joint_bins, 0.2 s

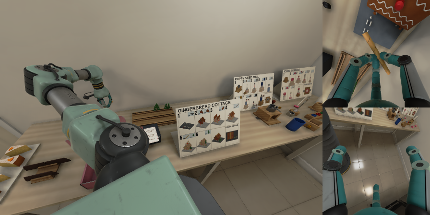R joints 74 130 -46 127 -56 79 -148, 234 -398 1253, 59 48 -65, 63 -78 0, 142, tips 0 -82 147, 71 41 147, -71 41 147. L joints 70 122 -98 69 135 -84 -77, -4 780 962, 0 -1 -100, -73 69 -1, 6, tips 0 18 146, 5 -3 146, -6 -5 146. Torso joints 402. Base. Head 62 40. Camera 60 76 1447, 36 68 -64, 88 -47 0

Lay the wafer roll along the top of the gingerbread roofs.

128 128 127 128 128 128 128 255 128 128 128 128 128 128 128 128 128 129 134 125 118 135 123 142 0 128 128 128 128 128 128 128 128 128 129 128 128 128 128 128
